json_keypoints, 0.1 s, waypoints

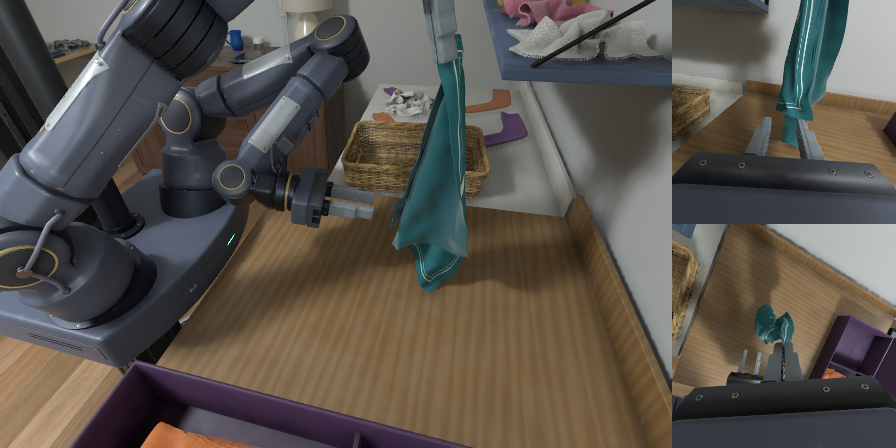R 560 45 406, 28 -7 -96, 48 -85 20, 2. L 466 69 154, 97 18 -17, 18 -98 0, 34. Base. Camera 566 -424 515, -24 74 -62, 96 27 -4
{"right": {"points": [527.0, 53.3, 521.0, 554.9, 54.5, 403.8, 565.4, 35.9, 408.1]}, "left": {"points": [349.9, 47.6, 175.1, 471.0, 42.9, 154.4, 461.2, 95.5, 154.3]}, "base": [0.0, 0.0, 0.000]}

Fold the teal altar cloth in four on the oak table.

{"right": {"points": [527.0, 53.8, 521.0, 555.4, 54.3, 404.0, 565.0, 37.1, 407.9]}, "left": {"points": [354.2, 31.1, 177.4, 475.0, 33.2, 154.7, 462.2, 85.2, 154.9]}}
